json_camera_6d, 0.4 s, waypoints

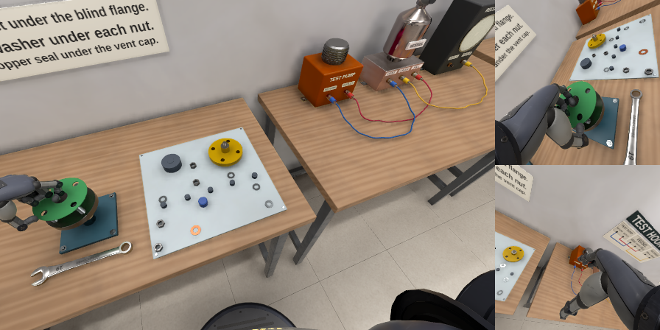R 215 -257 317, 0 61 79, -17 -78 60, 96, tips 15 -12 123, 21 106 124, 4 106 125, -13 107 122, -28 104 102. L -456 105 526, 6 59 80, -46 73 -50, 24, tips 16 -20 106, 16 -74 108, 6 -44 66, -10 -42 59, -21 -40 53. Camera 603, 0 -61 -79
{"right": {"position": [0.215, -0.257, 0.317], "rotation": [-0.985, 0.135, -0.104, -0.170, -0.780, 0.602], "gripper": 0.096, "thumb": [0.015, -0.012, 0.123], "index": [0.021, 0.106, 0.124], "middle": [0.004, 0.106, 0.125], "ring": [-0.013, 0.107, 0.122], "little": [-0.028, 0.104, 0.102]}, "left": {"position": [-0.456, 0.105, 0.526], "rotation": [0.883, 0.342, -0.321, -0.465, 0.729, -0.502], "gripper": 0.024, "thumb": [0.016, -0.020, 0.106], "index": [0.016, -0.074, 0.108], "middle": [0.006, -0.044, 0.066], "ring": [-0.010, -0.042, 0.059], "little": [-0.021, -0.040, 0.053]}}

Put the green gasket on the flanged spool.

{"right": {"position": [0.215, -0.257, 0.317], "rotation": [-0.986, 0.133, -0.104, -0.169, -0.780, 0.602], "gripper": 0.096, "thumb": [0.015, -0.012, 0.123], "index": [0.021, 0.106, 0.124], "middle": [0.004, 0.106, 0.125], "ring": [-0.013, 0.107, 0.122], "little": [-0.028, 0.104, 0.102]}, "left": {"position": [-0.456, 0.109, 0.531], "rotation": [0.883, 0.341, -0.322, -0.465, 0.729, -0.503], "gripper": 0.010, "thumb": [0.016, -0.024, 0.105], "index": [0.016, -0.070, 0.106], "middle": [0.006, -0.044, 0.066], "ring": [-0.010, -0.042, 0.059], "little": [-0.021, -0.040, 0.053]}}
